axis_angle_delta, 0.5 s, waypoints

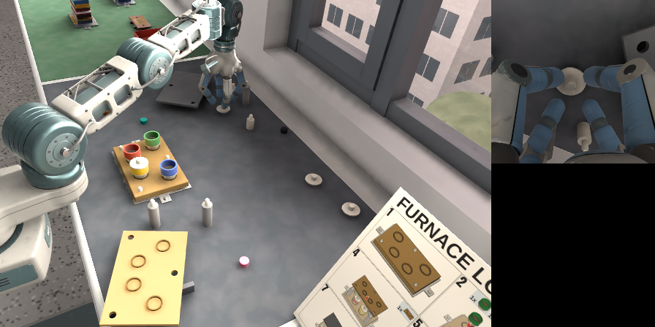R 713 254 45, -1 -1 -100, 22 98 -1, 37, tips 0 -27 158, 29 0 157, 0 29 157, -28 0 158. Base. Camera 245 -673 667, 40 65 -64, 88 -48 6

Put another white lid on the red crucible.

position: 0.3 -0.1 -2.0; rotation: 0.79 -0.60 0.07 0.8; gripper: 2.3; thumb: 0.0 0.4 -0.1; index: -0.7 0.0 -0.2; middle: 0.0 -0.6 -0.2; ring: 0.7 0.0 -0.2
base: 0.0 0.0 0.0
